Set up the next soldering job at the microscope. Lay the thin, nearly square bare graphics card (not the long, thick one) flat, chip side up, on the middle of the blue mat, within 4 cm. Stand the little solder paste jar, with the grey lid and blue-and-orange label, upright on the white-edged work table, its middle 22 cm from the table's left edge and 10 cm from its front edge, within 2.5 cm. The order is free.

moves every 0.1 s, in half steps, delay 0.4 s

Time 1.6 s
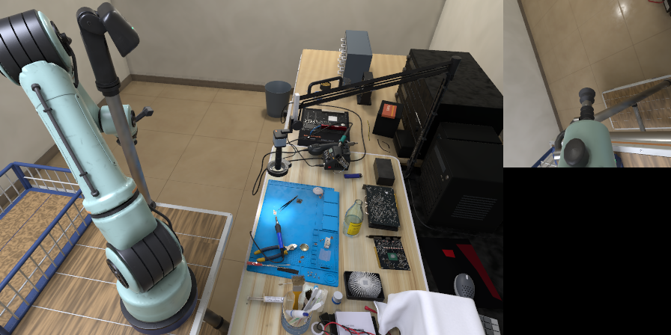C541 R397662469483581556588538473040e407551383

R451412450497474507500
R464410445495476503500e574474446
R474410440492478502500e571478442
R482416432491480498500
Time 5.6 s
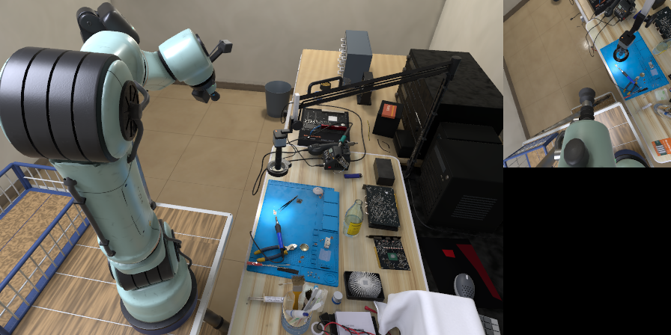C541 R475603438519579558590510457040e456540319

R497500503
hold
R496498501
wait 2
R517506504502504500500
R541516509502510500500
R563524514500516500500
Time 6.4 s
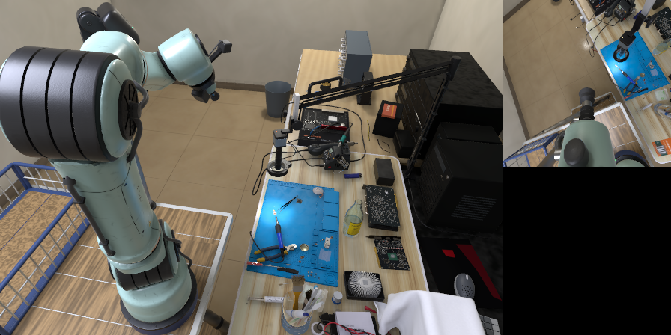C541 R475604439519579558590510457040e456540319

R578528517498522499500
R590532518497526497500
R598536516495526497500
R600538514493526496500
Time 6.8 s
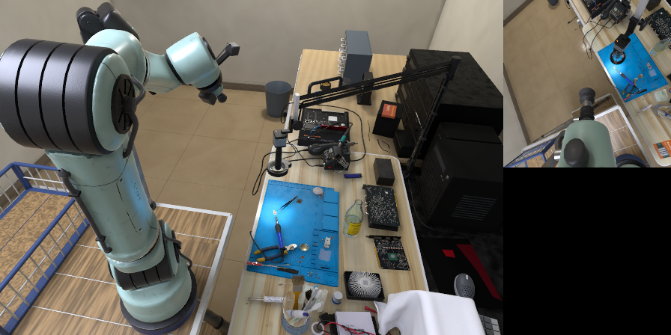C541 R483607440523579557587510451040e454538324

R599540512493528496500
R600542507493528496500
R599546503494526493500
R597548500497524495500e504516604
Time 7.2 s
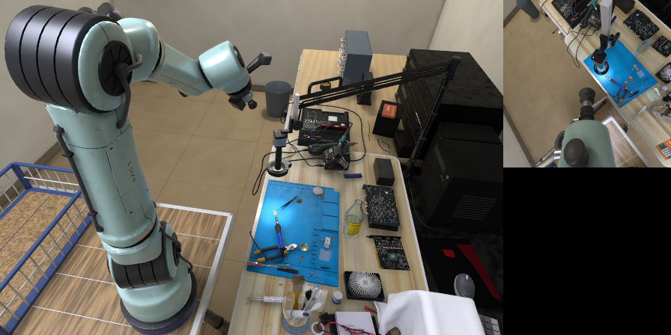C541 R502614444533580550577507437040e450536337

R596548496499522496500e510522603
R595548494503518495500
R596552490509516496500
R591552487514512499500
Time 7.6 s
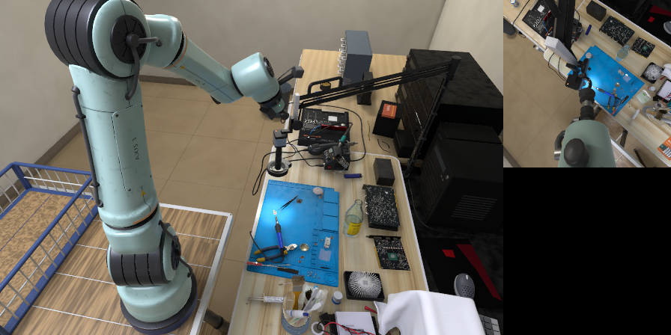C541 R525624445545581538563501422040e449537360

R591552483516510500500
R590554481516510500500
R589556477515510503500
R587558476512510507500
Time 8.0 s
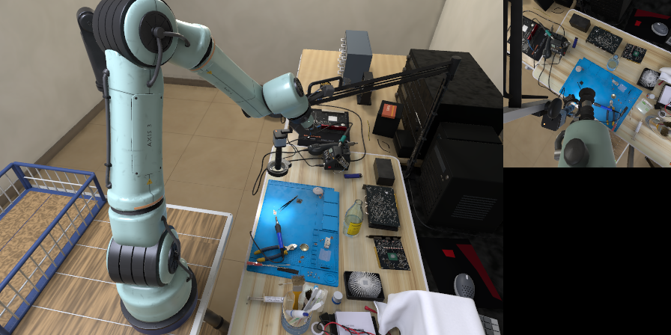C541 R546636444551579534552503415040e454543381

R582560475509510510500
R580564475505510511500
R578568476503508512500
R576572474501508512500
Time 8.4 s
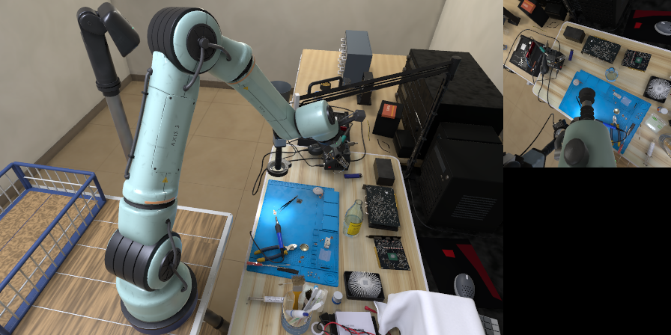C541 R567649439553576539545514412040e470550391

R572574473497508513500
R568576474495508514500
R565578472495508514500
R563578471491508514500e593576451
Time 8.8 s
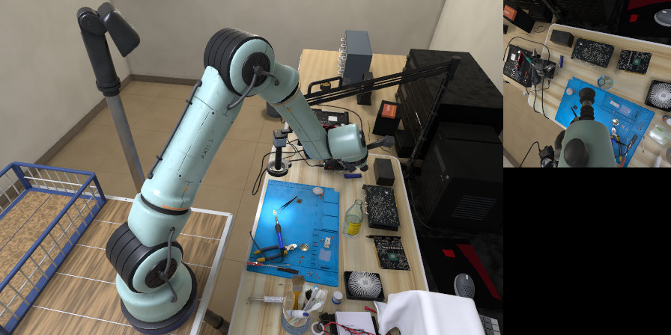C541 R585664434548579538536521409040e493559389

R563580469489508515500e588584453
R556582466487506515500
R551586461484506518500
R542588459483504523500
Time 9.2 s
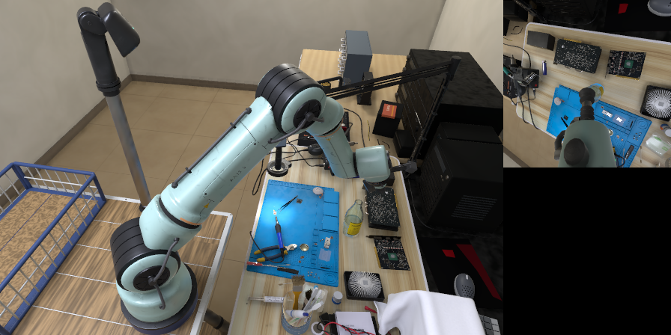C541 R601682428541586531528520406040e516573380

R531590458482502527500
R522588462482502529500
R513584468483500531500
R507570476486500526500
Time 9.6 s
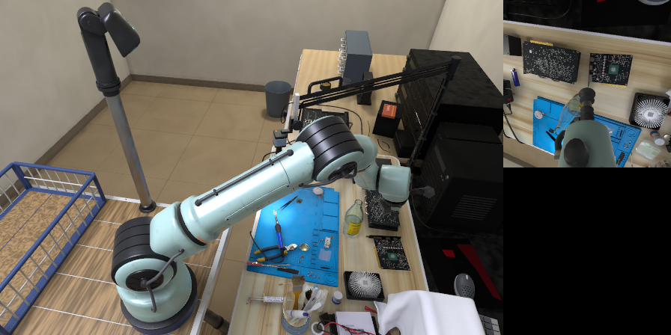C541 R613701421530593519521513403040e534593370

R500554484488500519500
R498534490490500511500
R499518494493500506500
R497506497
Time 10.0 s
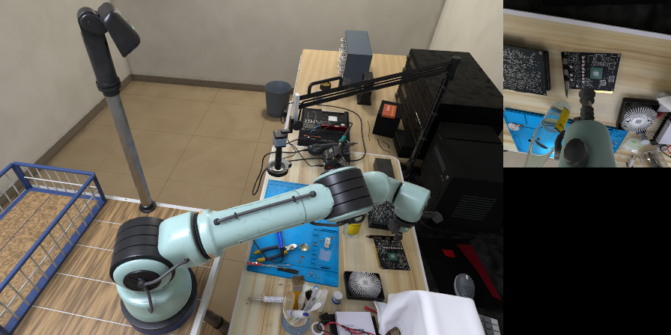C541 R618721412508599506519505402040e544619366

hold
R498498500500500500500
hold
hold
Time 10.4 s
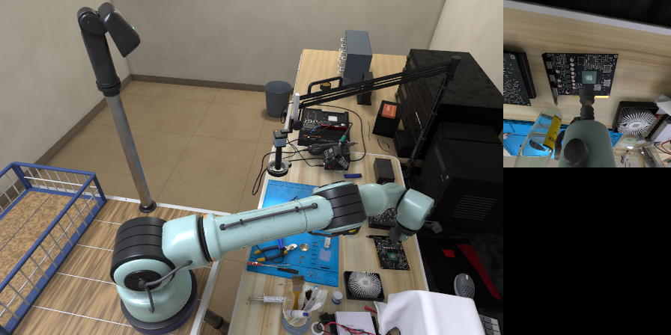C541 R618728410500600500518500402040e545633369

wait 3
R500496498
hold
R500496498
hold
hold
R498514499
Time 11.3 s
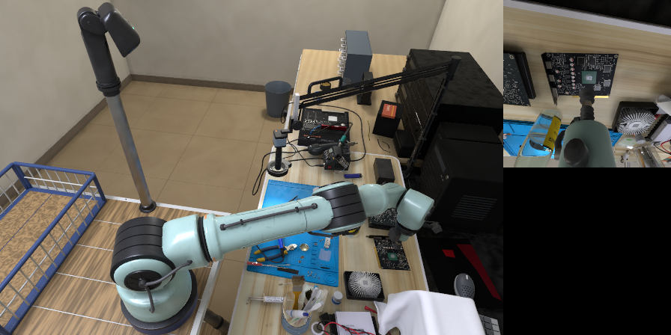C541 R618728410500600500518500402040e545633369

R495532495
R495540495
R497536497
R496530499
R498522499500500500460
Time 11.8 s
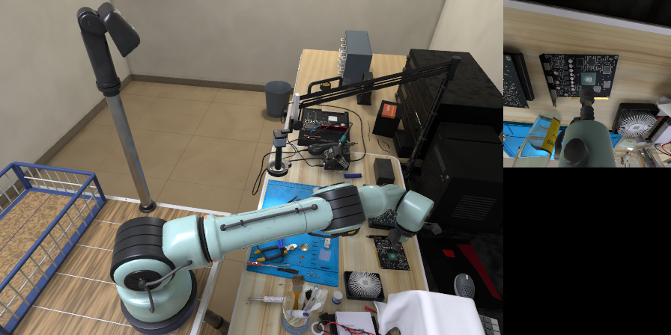C541 R618731410500600500518500402040e545634369

R498514499
R498508499
hold
R500498500
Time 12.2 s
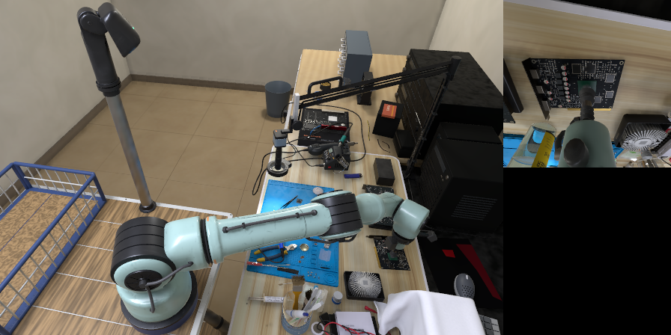C541 R618739409500600500518500402040e545642371

hold
hold
R501476498
R503454495498502499500
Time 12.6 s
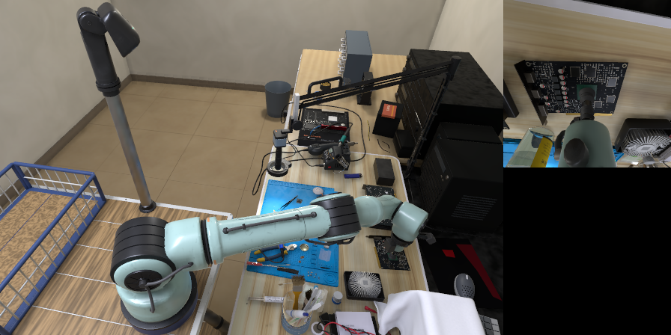C541 R618740409500600500518500402000e545643371

R503436495491500490500
R499426496484498483500
R492424492479496478500
R482432486476496475500
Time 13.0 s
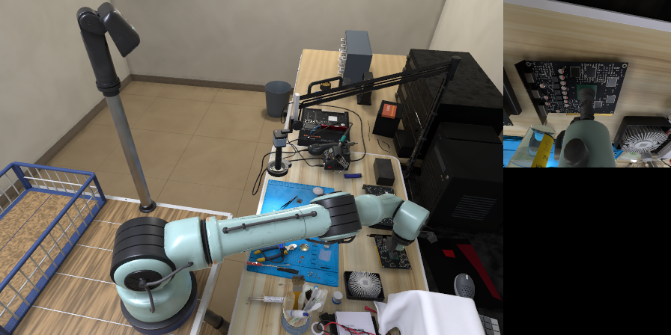C541 R618737409500600500518500402000e545642371

R468438479475496473500
R452442470478496474500
R429452467485498479500
R409464470491500486500
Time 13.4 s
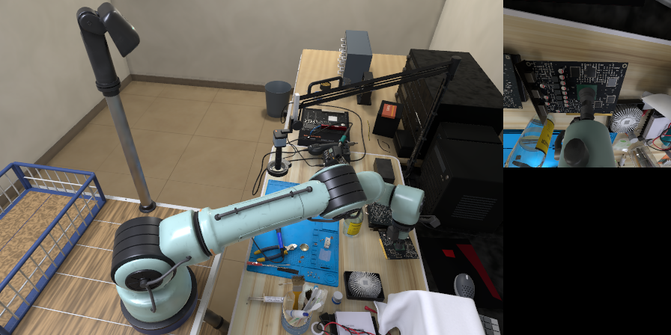C541 R617722407514598487519484403000e543624372

R397480479496502493500
R393494490502504500500
R394504504505504505500
R397510518508504508500
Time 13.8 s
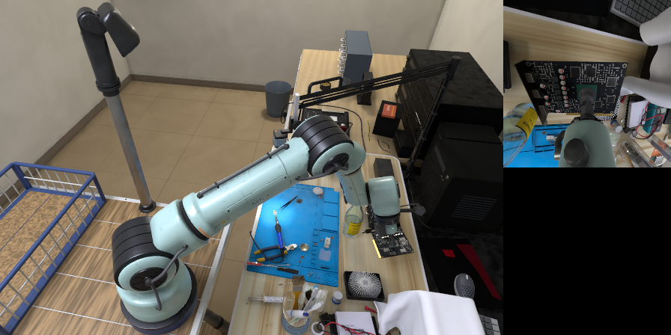C541 R605711401531591474517468407000e533600381

R401514531512506509500
R405516541515506511500
R410518554517506512500
R418520564519506512500
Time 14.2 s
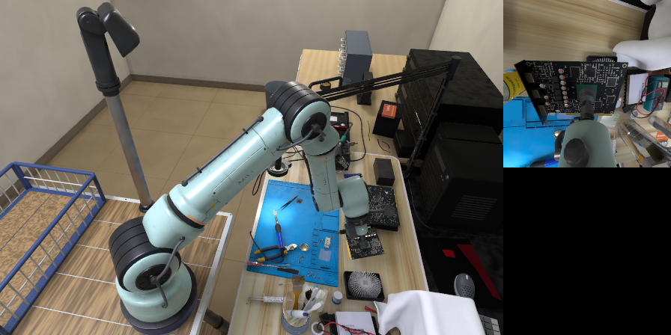C541 R582711400531592475514470406000e521586389

R427522573518506514500
R430524578518506516500
R438530576518506514500
R444538577516506515500
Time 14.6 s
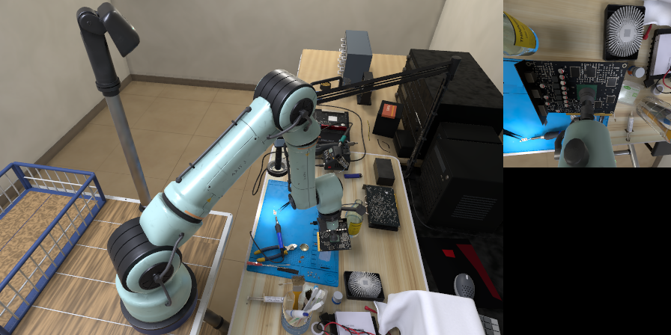C541 R562715411522596485512482402000e515582394

R455544564510504516500
R465544545506504515500
R478538528503502512500
R489528513499500506500
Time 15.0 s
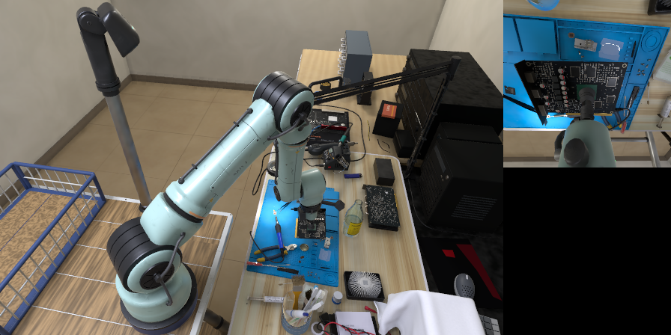C541 R547721428511599497509496400000e514585398

R495514503
R496502501500500502500
hold
hold
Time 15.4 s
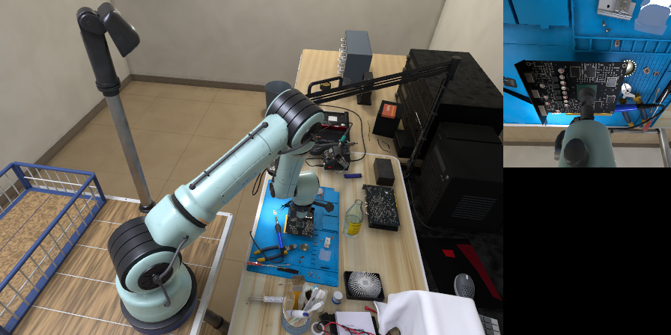C541 R541731437501600500506500400000e521595399

R500512500
R500526500
R500528500
R500524500
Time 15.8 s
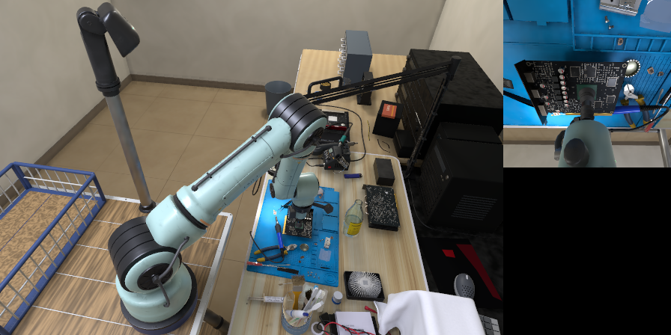C541 R540732437499600500506500400000e523597398

R500516500
R498508500
R498504500
R500502500500500498530
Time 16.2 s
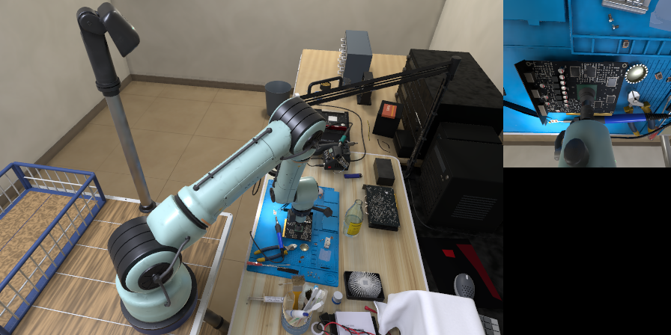C541 R540738437499600500506500400000e523601400

R500500498
R498498499500500500500
hold
hold
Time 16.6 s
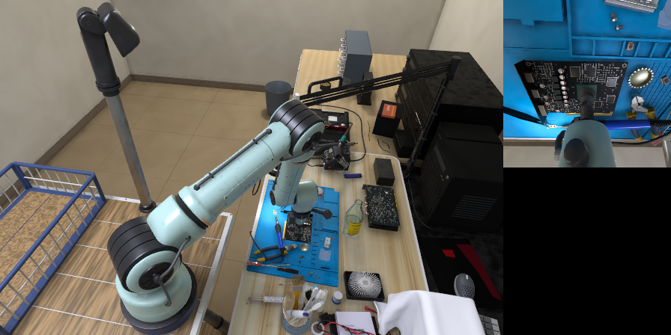C541 R541740437500600500506500400000e522603403

hold
R499480496502500500500
R501458494504500499500
R511440485508504500500
R524430472512510499500
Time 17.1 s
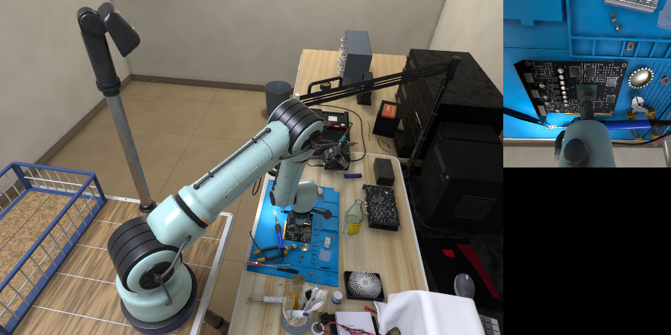C541 R540740437500600500506500400040e522603403

R538426458516518496500
R545432448518524496500
R547440438516526496500
R546450426513528495500
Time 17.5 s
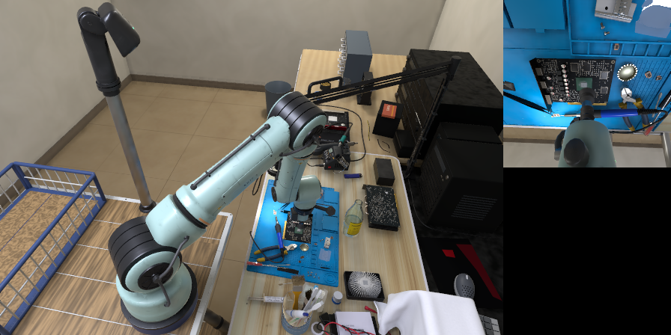C541 R544728434501600506503506400040e522593395

R544462418509532494500
R539472413505532495500
R532484408500532498500
R525494404496532499500
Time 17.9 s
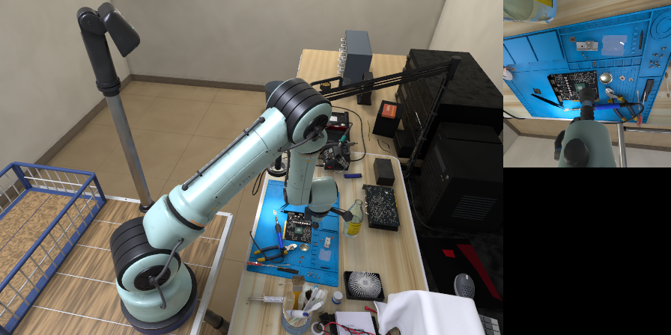C541 R553716422505599516486517402040e521583386

R518504401492530502500
R510512403491528506500
R504522404488528511500
R498528414487526513500
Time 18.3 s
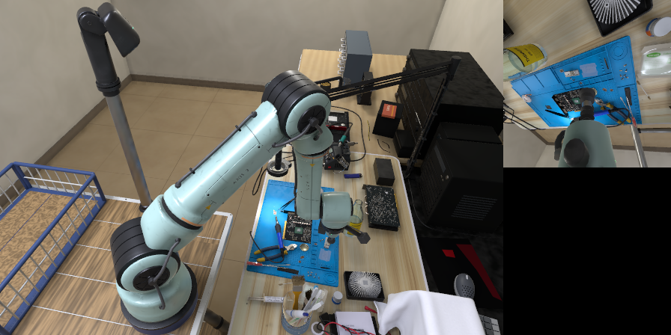C541 R561712402512598516463520409040e518576381

R495528433489520513500
R493526454493512512500
R496520472494508510500
R498510484497504507500
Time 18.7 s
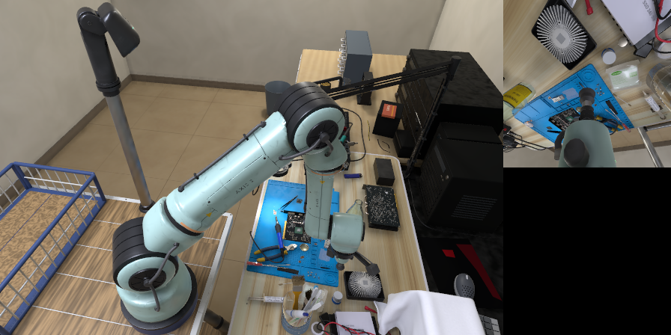C541 R564716381509599506443510418040e523577371

R499502494499502504500
R498500499
hold
hold
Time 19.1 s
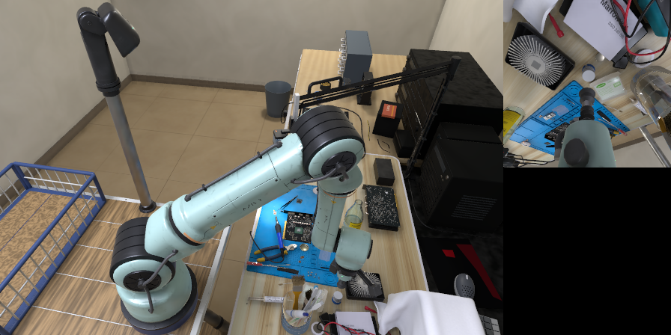C541 R563721372501600500436501424040e530582360

hold
R498516500
R498532500
R500538500
R498538499
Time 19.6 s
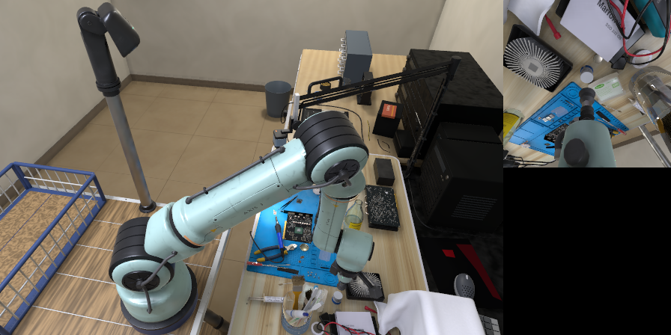C541 R563721371499600500435500424040e531583357

R498532500
R498522500500500498460
R498514499
R498506500
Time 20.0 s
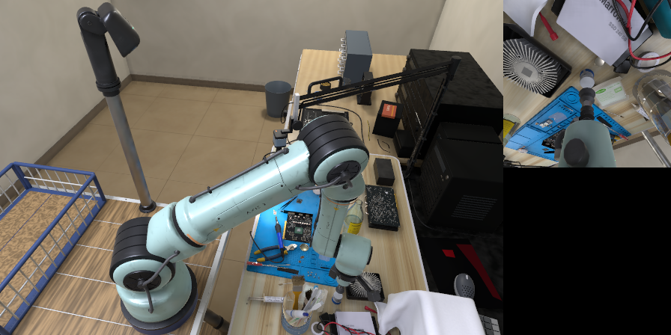C541 R563728371499600500435500424040e533588361

R500502500
hold
hold
hold
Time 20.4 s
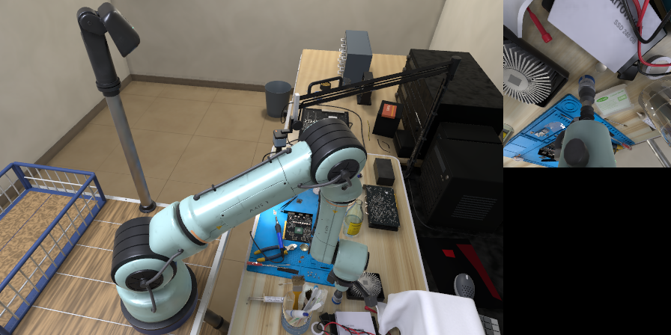C541 R563734371500600500435500424040e534593367

R496476499501500496500
R495454503504502491500
R493436522513504487500
R489426542521506483500
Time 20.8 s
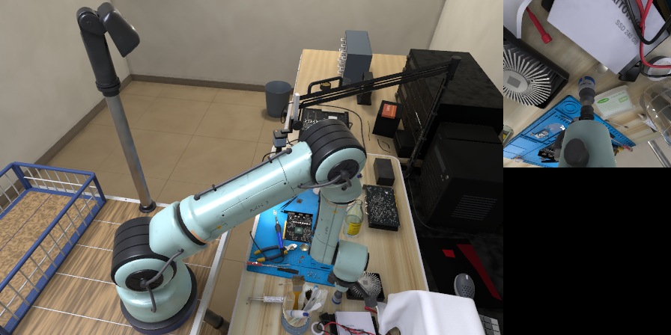C541 R563734372500600500435500424000e535593367

R481424560525506482500
R472428574528506481500
R464440582528506481500
R456452586526504481500
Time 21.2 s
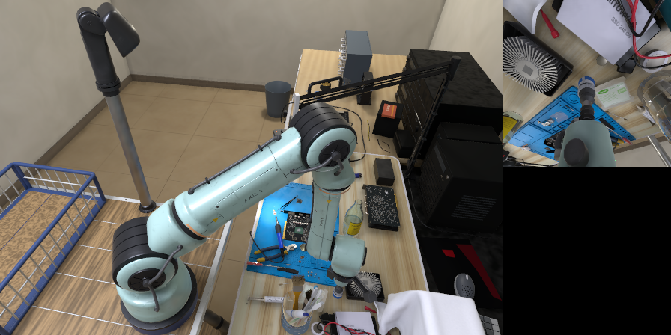C541 R562723375508599507434511426000e525582375

R449462590523504482500
R445466589521504483500
R440472588517504486500
R438472586514504489500
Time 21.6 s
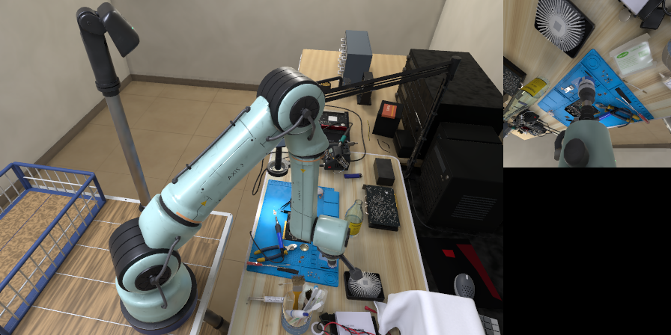C541 R557710389521595524434532433000e514574385

R434472585512506491500
R433474583511506495500
R429480582508508500500
R426484581507508504500
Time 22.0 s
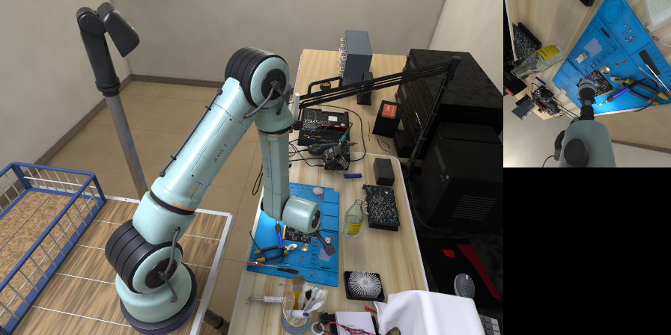C541 R545703408533586538437550441000e499571400

R424494579506510509500
R423510575503512514500
R430534572499516515500
R442556567497520515500
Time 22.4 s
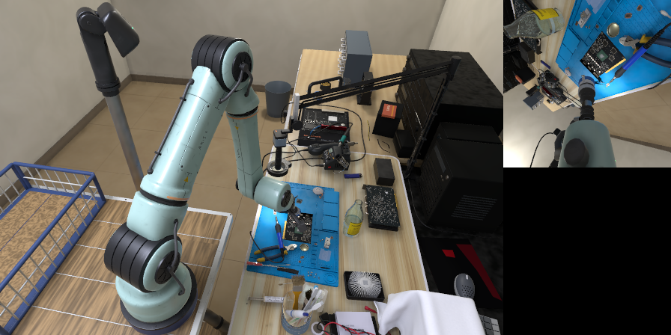C541 R530698427539581543436557449000e482568410

R458570565502522510500
R476574563509522502500
R492556563519520492500
R505534565525518486500
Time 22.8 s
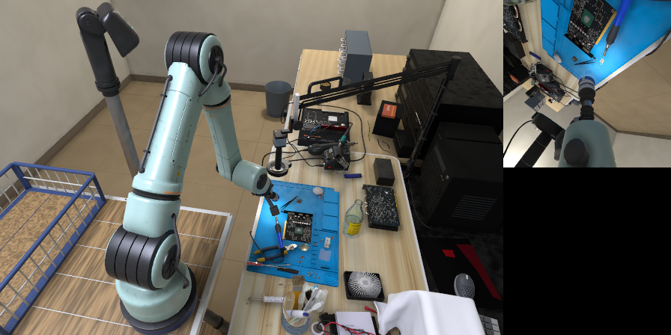C541 R514700444536583542427553457000e467570418

R512516567529514483500
R517504572531508483500
R520498584531504483500
R522498595529502485500e501548520
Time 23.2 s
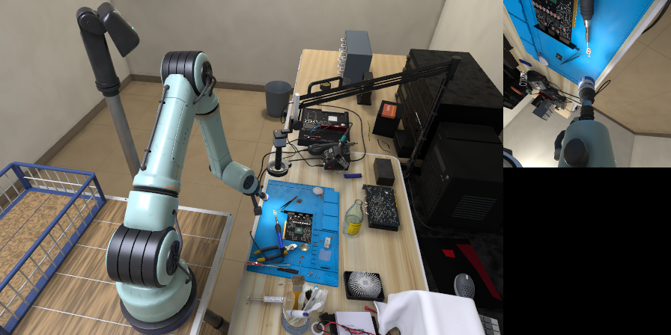C541 R508716460543580543420555477000e458590435

R522500604524498488500e506546519
R521500608517494492500
R519498608512490497500
R519498608504488501500
